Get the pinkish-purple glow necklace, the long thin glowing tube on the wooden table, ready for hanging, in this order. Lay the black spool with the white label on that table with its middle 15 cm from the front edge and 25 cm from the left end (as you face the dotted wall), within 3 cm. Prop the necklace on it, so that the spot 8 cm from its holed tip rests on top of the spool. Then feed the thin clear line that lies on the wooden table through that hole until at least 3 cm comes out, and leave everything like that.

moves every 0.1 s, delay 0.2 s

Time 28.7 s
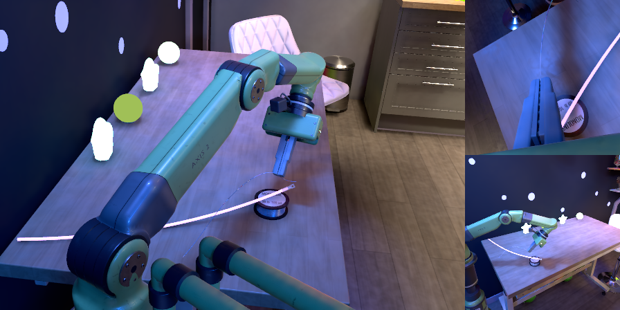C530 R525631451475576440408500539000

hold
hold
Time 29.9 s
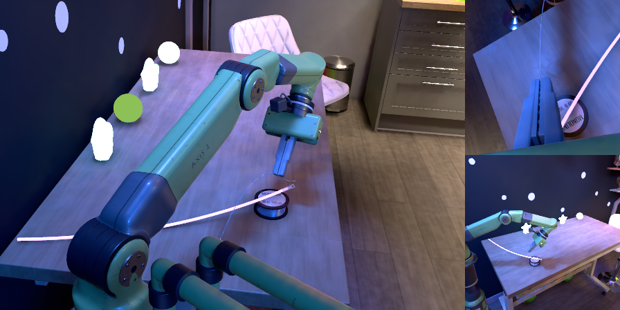C530 R525631451475576440408500539000

hold
hold
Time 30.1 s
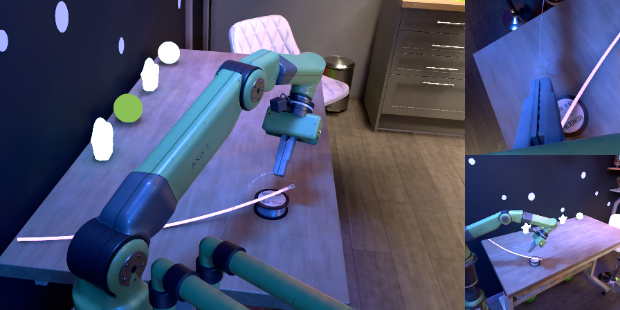C530 R525631451475576440408500539000

hold
hold
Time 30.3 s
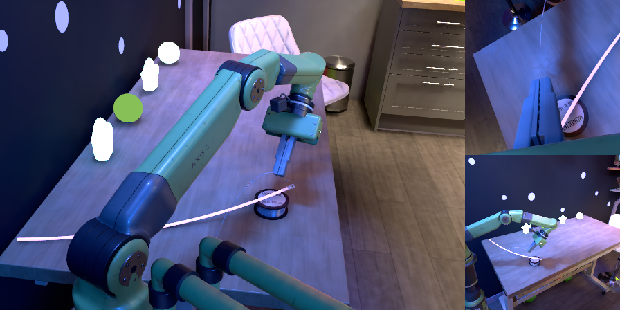C530 R525631451475576440408500539000

hold
hold
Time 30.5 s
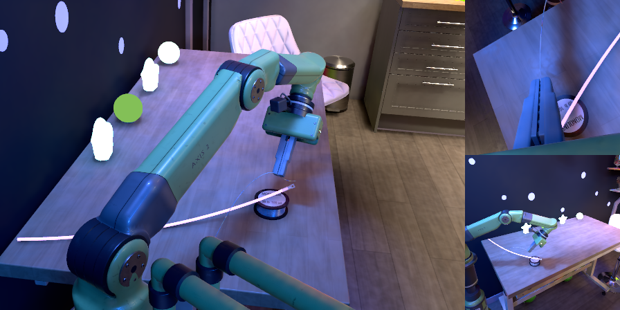C530 R525631451475576440408500539000

hold
hold
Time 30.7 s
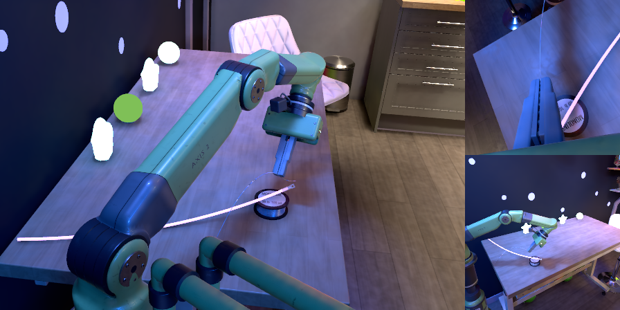C530 R525631451475576440408500539000

hold
hold
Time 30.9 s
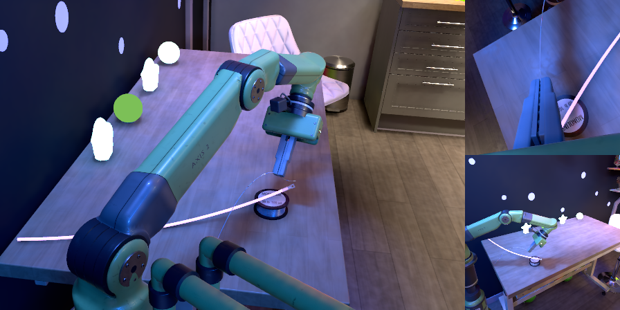C530 R525631451475576440408500539000

hold
hold
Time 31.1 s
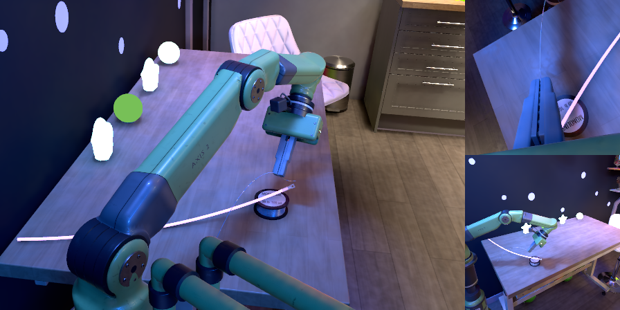C530 R525631451475576440408500539000

R500501500
R499506501
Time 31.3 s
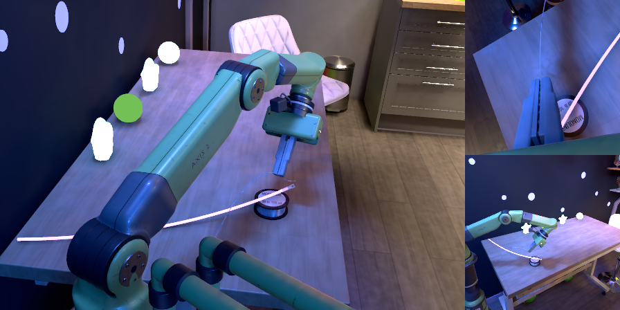C530 R525631451475576440408500539000

R498510503
R497511504
